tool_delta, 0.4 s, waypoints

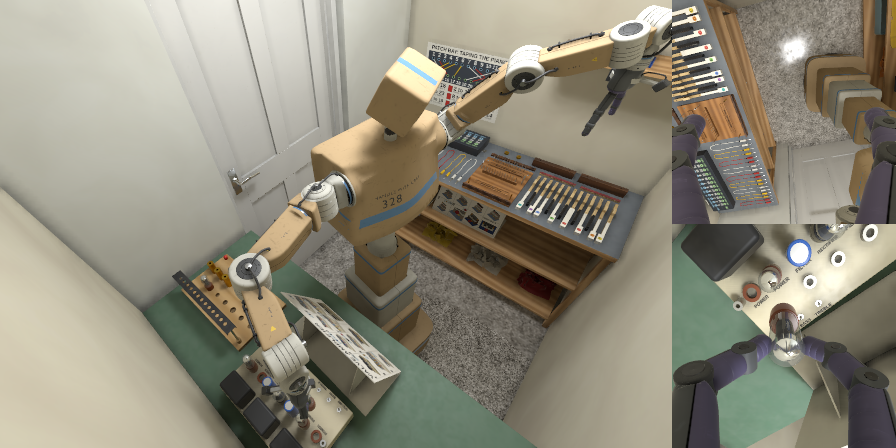R -153 959 233, 1 100 1, -11 -1 99, 21, tips 0 -17 145, 0 20 146. L 697 531 813, 0 100 0, -79 0 -61, 126, tips 0 75 146, 0 -74 147. Base. Camera 1227, -5 74 67, 100 7 0

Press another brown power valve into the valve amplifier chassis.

R501441550501501502485t500535479i500448461 L501500500 B500500500
